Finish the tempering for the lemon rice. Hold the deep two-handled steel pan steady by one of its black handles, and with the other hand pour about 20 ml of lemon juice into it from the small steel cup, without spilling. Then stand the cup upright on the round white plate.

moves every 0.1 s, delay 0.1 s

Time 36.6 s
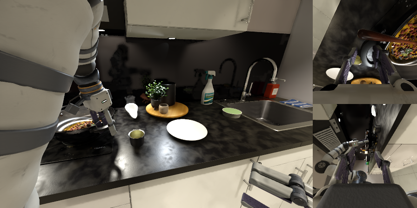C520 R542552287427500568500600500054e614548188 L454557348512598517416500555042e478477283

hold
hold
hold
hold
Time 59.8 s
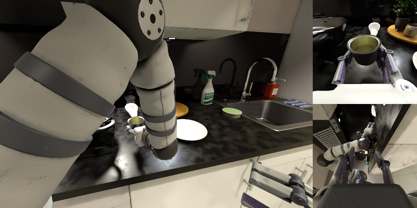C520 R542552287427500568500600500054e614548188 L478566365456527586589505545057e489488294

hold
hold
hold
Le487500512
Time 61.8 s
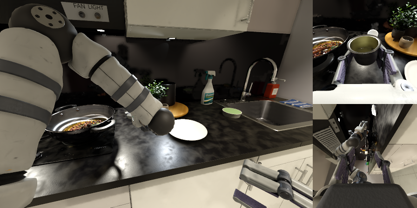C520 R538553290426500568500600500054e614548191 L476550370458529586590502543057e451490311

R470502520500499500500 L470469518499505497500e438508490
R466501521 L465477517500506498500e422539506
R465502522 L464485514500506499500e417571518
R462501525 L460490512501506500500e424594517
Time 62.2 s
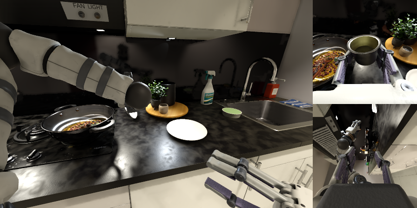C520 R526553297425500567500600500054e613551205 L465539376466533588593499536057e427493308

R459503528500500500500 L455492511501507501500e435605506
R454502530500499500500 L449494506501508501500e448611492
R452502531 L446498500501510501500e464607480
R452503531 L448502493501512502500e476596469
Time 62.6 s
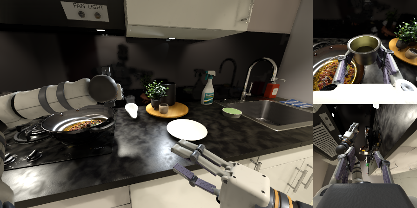C520 R513554307425500566500600500054e607554225 L450536379475534591596499527057e401531311

R452502532500500500500 L448504486501513502500e482579458
R452502532500499500500 L451506480501513503500e486561452
R452502531 L455508477502512503500e489545449
R453502531 L462508477501512503500e490532450
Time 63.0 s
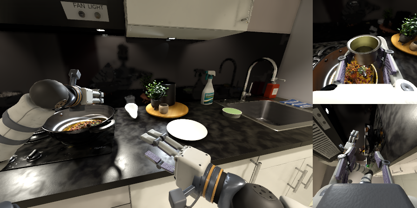C520 R492555321424500565500600500054e593557244 L429537374493532594600502507057e393564296

R454504531500500500500 L468509478500511502500e491520453
R458502528 L475506481501509501500e493511457
R464502524500500499500 L481506484501507501500e493504462
R471502519 L487505489500505501500e495502473
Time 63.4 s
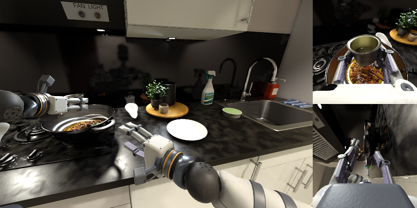C520 R475556333423500564500600500054e576558257 L417540366506531595600504493057e389574278

R477502516500500500500 L492504493500503501500
R483501512 L495501496
R489500508
R494500504
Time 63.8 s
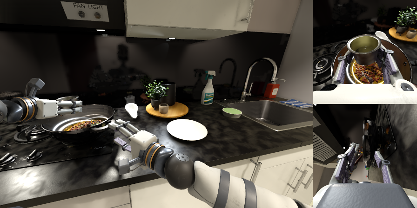C520 R467556339423500564500600500054e565557262 L414541363509531595599505489057e388575270

hold
hold
hold
hold
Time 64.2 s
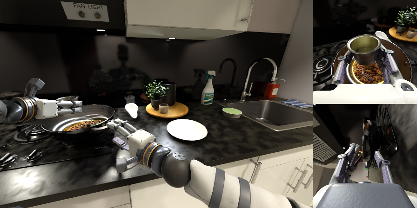C520 R465556340423500564500600500054e563557263 L414541363509531595599505489057e388575270

hold
hold
hold
hold
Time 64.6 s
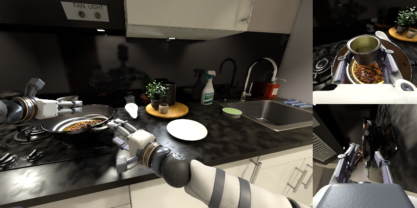C520 R465556340423500564500600500054e563557263 L414541363509531595599505489057e388575270

hold
hold
hold
hold
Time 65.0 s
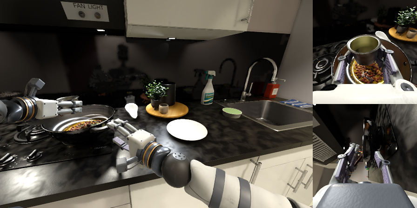C520 R465556340423500564500600500054e563557263 L414541363509531595599505489057e388575270

hold
hold
hold
hold
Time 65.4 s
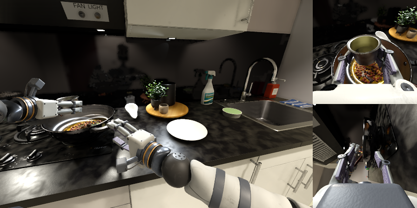C520 R465556340423500564500600500054e563557263 L414541363509531595599505489057e388575270

hold
hold
hold
hold
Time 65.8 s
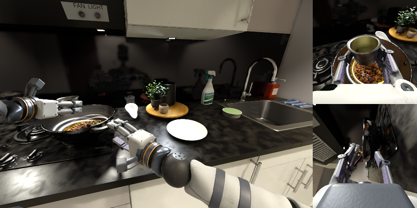C520 R465556340423500564500600500054e563557263 L414541363509531595599505489057e388575270

hold
hold
hold
hold
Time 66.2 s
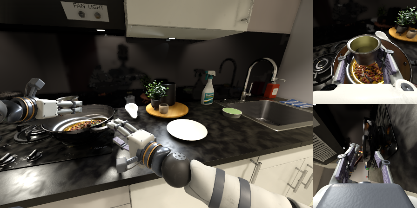C520 R465556340423500564500600500054e563557263 L414541363509531595599505489057e388575270

hold
hold
hold
hold
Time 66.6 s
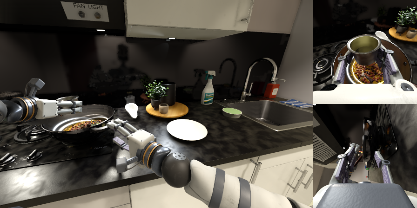C520 R465556340423500564500600500054e563557263 L414541363509531595599505489057e388575270

hold
hold
hold
hold
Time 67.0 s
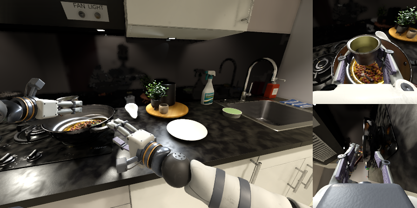C520 R465556340423500564500600500054e563557263 L414541363509531595599505489057e388575270

hold
hold
hold
hold
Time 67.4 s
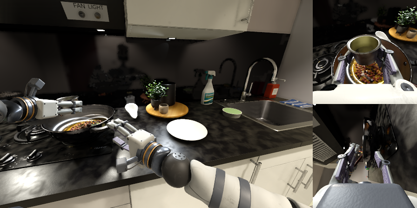C520 R465556340423500564500600500054e563557263 L414541363509531595599505489057e388575270

hold
hold
hold
hold
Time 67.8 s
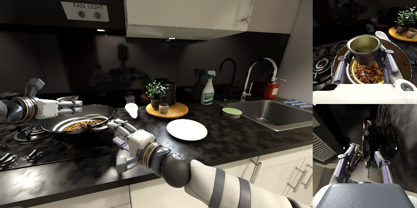C520 R465556340423500564500600500054e563557263 L414541363509531595599505489057e388575270

hold
hold
hold
hold
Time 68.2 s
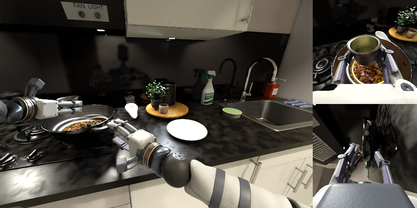C520 R465556340423500564500600500054e563557263 L414541363509531595599505489057e388575270

hold
hold
hold
hold
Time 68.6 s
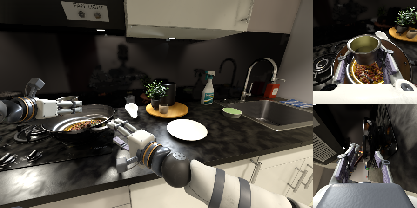C520 R465556340423500564500600500054e563557263 L414541363509531595599505489057e388575270

hold
hold
hold
hold
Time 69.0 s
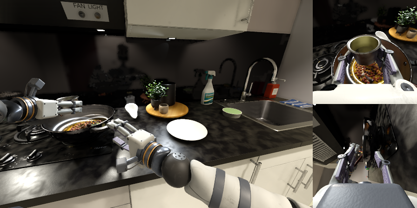C520 R465556340423500564500600500054e563557263 L414541363509531595599505489057e388575270

hold
R499500501
R497499503
R493499505
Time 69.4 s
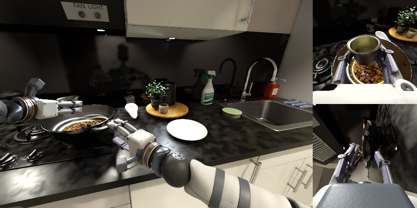C520 R465556340423500564500600500054e563557263 L414541363509531595599505489057e388575270

R490498507
R487499510
R485499512 L500500500500501500500
R486500512
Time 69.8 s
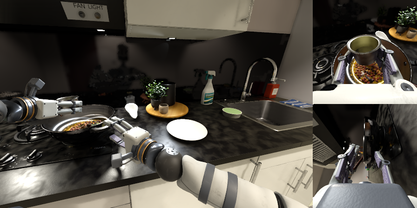C520 R461556343423500564500600500054e559556264 L414541363509531595599505489057e388575270

R488500510
R492500507
R495500504
hold
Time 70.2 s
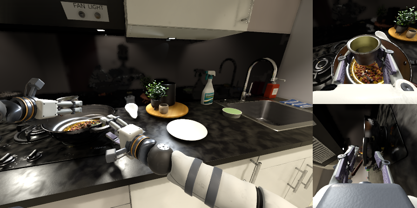C520 R456556347423500564500600500054e552556266 L414541363509531595599505488057e388575270

R499500501
hold
R500500500500500500460
R500500500500500500460
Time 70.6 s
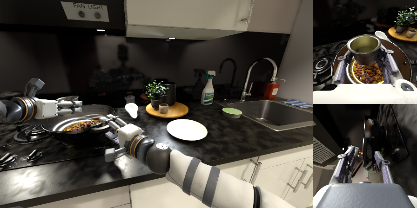C520 R456556347423500564500600500054e551556266 L414542363509531595599505488057e388575270

R500500500500500500460
R500500500500500500460
R500499500500500500463
hold
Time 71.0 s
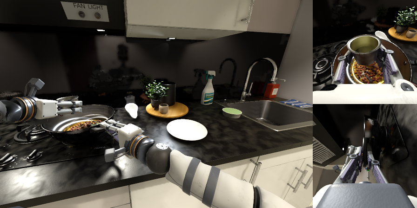C520 R456556347423500564500600500011e551556266 L414542363509531595599505488057e388575270

hold
hold
hold
hold
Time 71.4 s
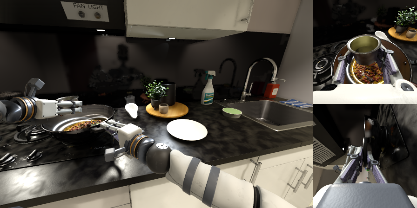C520 R456556347423500564500600500011e551555266 L414542363509531595599505488057e388575270

hold
hold
hold
hold
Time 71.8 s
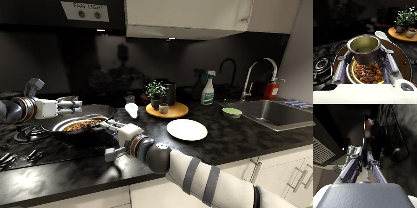C520 R456556347423500564500600500011e551555266 L414542363509531595599505488057e388575270

hold
hold
hold
hold
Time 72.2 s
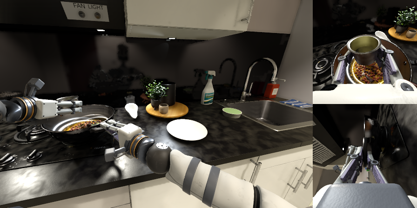C520 R456556347423500564500600500011e551555266 L414542363509531595599505488057e388575270

hold
hold
hold
hold
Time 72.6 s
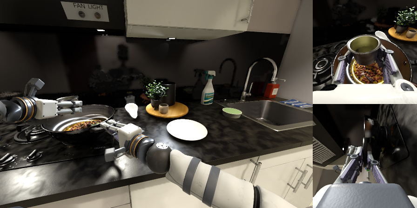C520 R456556347423500564500600500011e551555266 L414542363509531595599505488057e388575270

hold
hold
hold
hold
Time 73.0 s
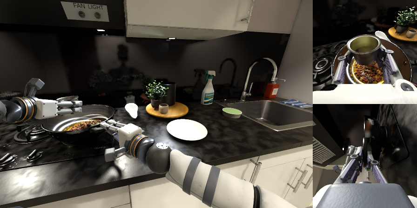C520 R456556347423500564500600500011e551555266 L414542363509531595599505488057e388575270

hold
L501500499499500500500
L501501499497500499500
L501503498495500497500
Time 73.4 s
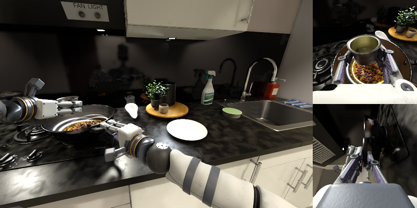C520 R456556347423500564500600500011e551555266 L414542363509532594599505488057e388575270

L502504498493500496500
L502506497490499494500
L503507496488499493500
L503509496486500491500
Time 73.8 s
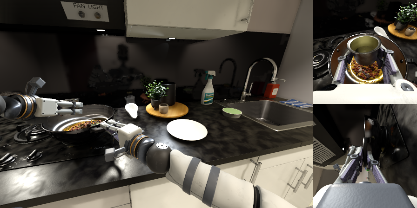C520 R456556347423500564500600500011e551555266 L415544362511541590599497489057e387572272

L503510496484500491500
L502511497484500491500
L502511497484500491500
L501512498485500491500e500492512
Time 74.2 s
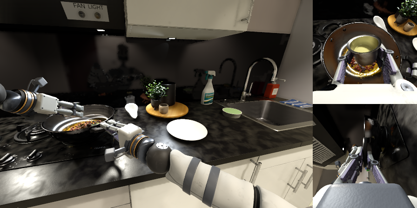C520 R456556347423500564500600500011e551555266 L416548361517557580598483491057e386567276

L501512499486500491500
L501512500487500492500
R500500499500500500500 L500511499488500493500
L500510499489500494500
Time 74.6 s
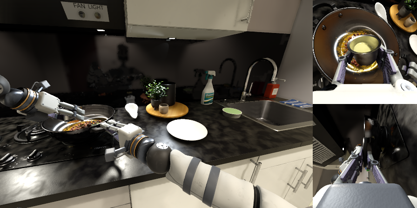C520 R456556347423500564500600500011e551555266 L416552361525569568595471495057e386564280

L500507500491499494500
L501505500492499495500
L501502500492500495500
L500501499493500496500
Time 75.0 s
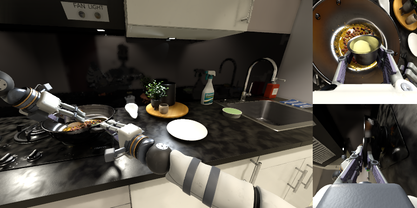C520 R456556347423500564500600500011e551555266 L416555361530575559593463500057e386562282

L500500500493500496500
L500500500493500496500
L500500500493500496500
L499499500494500496500
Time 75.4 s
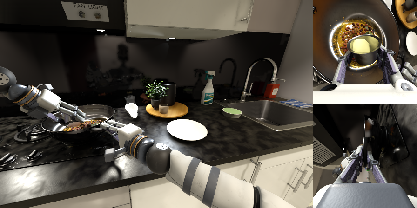C520 R456556347423500564500600500011e551555266 L416555361535578551591458503057e386559285

L499499500494500496500
L499499501494500496500
L500499501494500496500
L500498501494500496500
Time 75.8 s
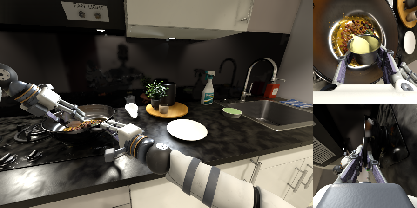C520 R456556347423500564500600500011e551555266 L416555361539580545588453507057e386557287

L500497501494500497500
L500497501494499497500
L499497501495499497500
L499498500496500497500
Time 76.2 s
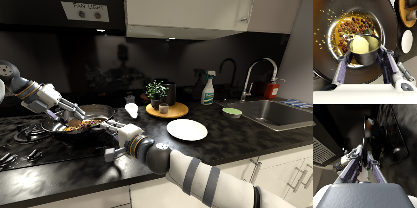C520 R456556347423500564500600500011e551555266 L416555361542582539586450511057e387554290

L499498500497500498500
L500499500498500499500
hold
hold
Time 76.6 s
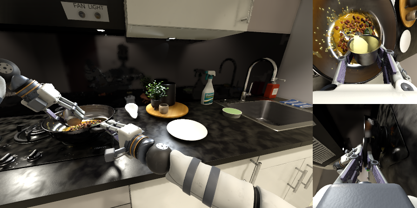C520 R456556347423500564500600500011e551555266 L415554361545582535584448514057e388553292

hold
L500499500
hold
hold
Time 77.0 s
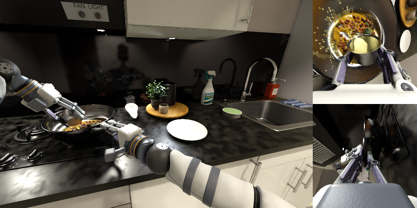C520 R456556347423500564500600500011e551555266 L415554361545582535584448514057e388553292

L500500500
L500501500501500501500
L500501499503500502500
L501502499505500503500
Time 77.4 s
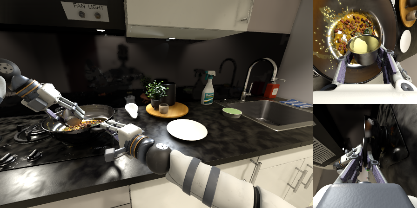C520 R456556347423500564500600500011e551555266 L415554361544582536585449513057e388553292

L501502498508500504500
L501503498511500506500
L501502498514500508500
L501501498515501510500
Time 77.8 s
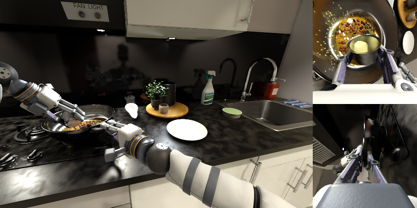C520 R456556347423500564500600500011e551555266 L416555361538580546588453508057e387556288

L500500499516501510500
L500497500517500510500
L500493500517500510500e501516488
L500489500517500510500
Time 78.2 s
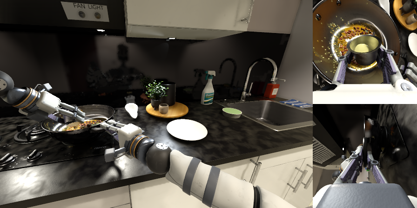C520 R456556347423500564500600500011e551555266 L416555361528573563594466498057e386561282

L499487500517501510500
L499485501517501510500
L499485501517500510500
L499486502517500510500
